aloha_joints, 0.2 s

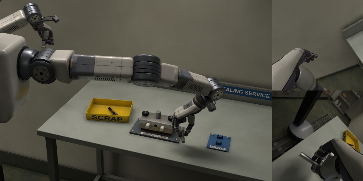R joints 6 93 -46 46 -40 97 28, 222 -710 77, 0 -1 -100, -11 99 -1, 8, tips 15 34 125, 24 58 125, 6 57 125, -10 42 56, -22 42 51. L joints 76 11 -61 88 38 -98 59, 625 -10 251, 0 0 -100, -100 0 0, 96, tips 15 12 123, 21 -106 124, 4 -106 125, -13 -107 122, -28 -104 102. Torso joints 741. Base. Camera -1049 -684 888, 89 12 -45, 14 -99 3
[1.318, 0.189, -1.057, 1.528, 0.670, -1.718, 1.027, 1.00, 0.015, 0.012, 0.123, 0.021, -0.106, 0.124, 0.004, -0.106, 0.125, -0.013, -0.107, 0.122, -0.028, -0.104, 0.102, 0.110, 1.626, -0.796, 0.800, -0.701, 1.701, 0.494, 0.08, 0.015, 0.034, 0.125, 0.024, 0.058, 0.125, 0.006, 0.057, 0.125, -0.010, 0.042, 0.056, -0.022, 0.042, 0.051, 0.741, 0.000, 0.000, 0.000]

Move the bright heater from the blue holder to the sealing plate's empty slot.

[1.318, 0.190, -1.057, 1.529, 0.670, -1.717, 1.027, 1.00, 0.015, 0.012, 0.123, 0.021, -0.106, 0.124, 0.004, -0.106, 0.125, -0.013, -0.107, 0.122, -0.028, -0.104, 0.102, 0.117, 1.666, -0.752, 1.016, -0.921, 1.718, 0.306, 0.00, 0.016, 0.046, 0.121, 0.023, 0.053, 0.124, 0.006, 0.052, 0.124, -0.011, 0.042, 0.056, -0.021, 0.042, 0.051, 0.741, 0.000, 0.000, 0.000]
